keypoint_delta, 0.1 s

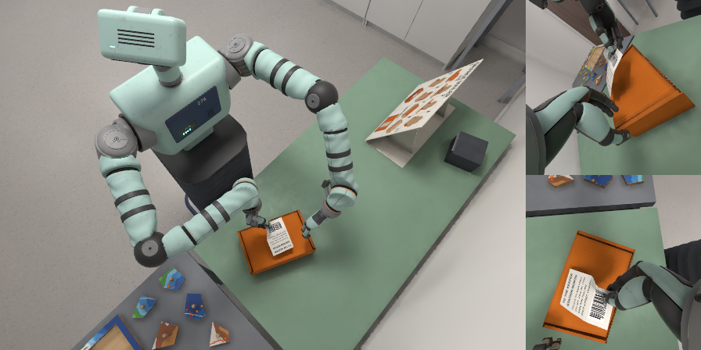R -27 989 260, 72 66 -20, -67 74 0, 0, tips 13 34 104, 18 42 105, 3 40 105. L 127 1014 254, 4 99 -13, 83 4 56, 35, tips 13 -15 104, 18 -63 105, 3 -63 105. Base. Camera 1143, -4 91 41, 100 4 0

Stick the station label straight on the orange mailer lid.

R502514504497499489497499489t501517493i499492497m501493496 L500500500503500502496500497t500500500i500500500m500500500
